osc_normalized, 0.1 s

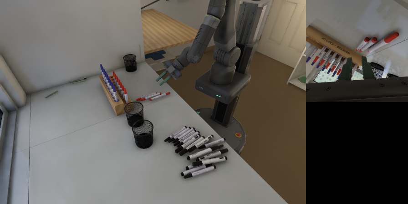R 462 -175 903, 73 -35 -59, -1 86 -52, 20. Base. Camera 1084 435 1503, -51 -56 -65, -71 70 -4

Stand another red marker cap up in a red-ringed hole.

[-0.027, 0.046, -0.018, 0.129, -0.039, -0.081, 0.63, 0.000, 0.000, 0.000]
